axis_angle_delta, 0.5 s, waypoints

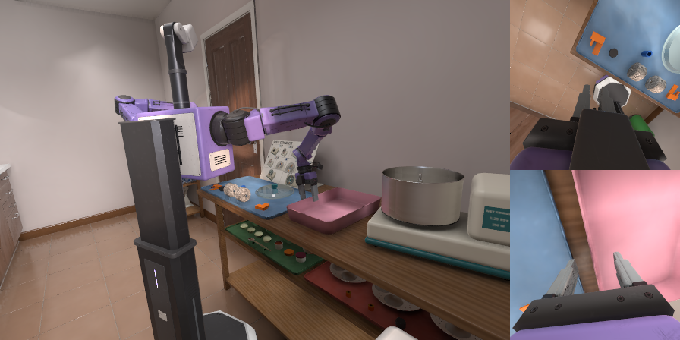R 444 -341 58, -6 -15 -99, -35 -92 17, 66. L 443 332 296, 12 -1 -99, -1 -100 1, 20. Base. Camera -638 -767 463, 81 54 -22, 54 -84 -7

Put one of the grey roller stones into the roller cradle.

right position: 0.3 10.4 4.9; rotation: 0.87 -0.49 -0.04 2.0
left position: -1.3 10.1 -0.3; rotation: 0.01 -1.00 0.05 10.9
base: 0.0 0.0 0.0
